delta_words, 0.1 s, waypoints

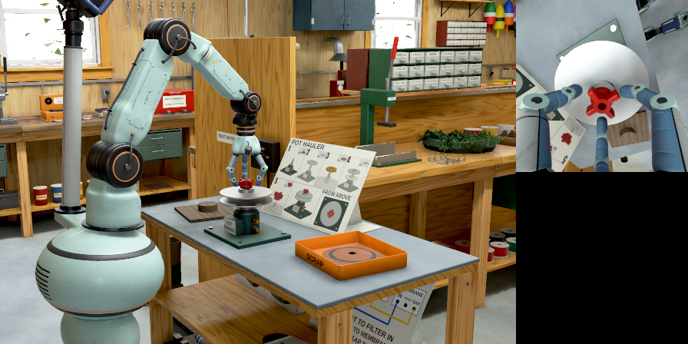R -41 432 1971, -1 100 1, -91 -1 41, 62, tips 0 -41 146, 33 19 146, -33 19 146. Base. Camera 615, 0 20 98, 100 1 0

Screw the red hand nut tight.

R left 1 ccw 7 open 4t500500501i503501501m497501501 B500500500
